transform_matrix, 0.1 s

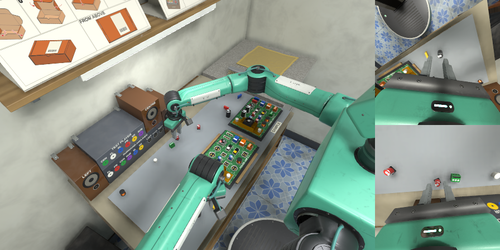R 703 -29 58, 0 1 -100, -9 100 1, 30. L 362 218 168, 0 0 -100, 66 75 0, 29. Base. Camera 199 467 867, 45 -52 -73, -78 -62 -4
right matrix: -0.996 -0.092 -0.004 0.703 -0.092 0.996 0.006 -0.029 0.003 0.006 -1.000 0.058; gripper: 0.030
left matrix: -0.754 0.656 -0.002 0.362 0.656 0.755 0.001 0.218 0.002 -0.001 -1.000 0.168; gripper: 0.029
base: 0.000 0.000 0.000

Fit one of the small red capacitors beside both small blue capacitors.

right matrix: -0.996 -0.093 -0.001 0.703 -0.093 0.996 0.006 -0.028 0.000 0.006 -1.000 0.051
left matrix: -0.755 0.656 -0.002 0.362 0.656 0.755 0.001 0.218 0.003 -0.001 -1.000 0.167
